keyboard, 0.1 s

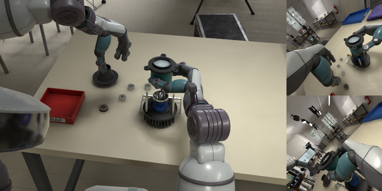R 60 568 734, -76 21 62, 63 0 77, 58, tips 25 18 153, 30 96 155, 6 96 154. L -93 541 772, 0 100 0, -63 0 -78, 60, tips 21 -17 153, 29 -101 155, 6 -94 153. Base. Camera 746, 0 66 75, 100 0 0

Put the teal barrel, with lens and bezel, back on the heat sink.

R> x15 L> z15 thumb 0 9 -1 index -2 -5 -1 middle 1 12 -24
